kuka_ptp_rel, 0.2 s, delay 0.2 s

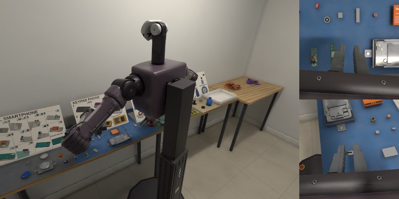R joints 13 70 -80 116 0 1 -151, 284 -107 868, 30 72 -62, 92 -39 0, 13. L joints -11 63 -21 124 -45 -42 -99, 379 232 914, 39 -14 -91, -33 -94 0, 15. Torso joints 854. Base. Camera -496 679 1667, 59 -67 -45, -74 -67 2

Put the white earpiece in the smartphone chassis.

R: PTP_REL {A1 2.51, A2 -6.22, A3 -0.23, A4 -2.32, A5 -3.22, A6 -2.95, A7 0.32}
R: GRIP(10.7)
L: PTP_REL {A1 -0.03, A2 0.06, A3 0.05, A4 0.11, A5 -0.06, A6 -0.01, A7 0.11}
